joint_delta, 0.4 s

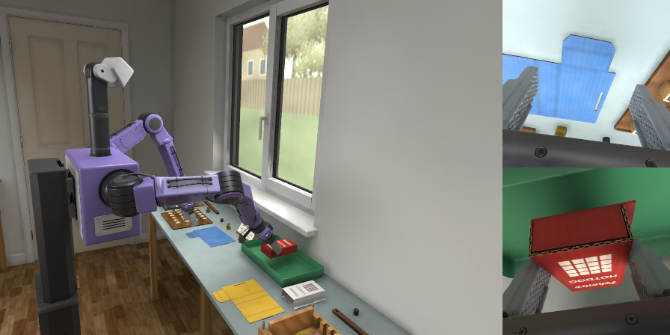R joints 97 22 48 76 -106 -46 95, 685 -172 851, 59 -6 -81, 10 100 -1, 77. L joints 129 7 -4 108 14 -6 -20, 512 292 845, 26 -1 -97, 3 100 0, 94. Torso joints 778. Base. Camera -163 -1161 1486, 57 79 -22, 82 -58 4

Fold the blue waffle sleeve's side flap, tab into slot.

R440465484439456533535498 L390586555476402712418500 B500500500
